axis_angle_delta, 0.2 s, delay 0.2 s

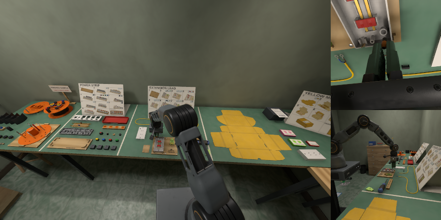R 535 196 63, 0 0 -100, 9 100 0, 7. Base. Camera 24 162 745, 75 -4 -66, -6 -100 0

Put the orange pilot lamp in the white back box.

position: -0.1 -0.1 -0.3; rotation: -0.01 0.00 -1.00 1.0; gripper: 0.0
base: 0.0 0.0 0.0
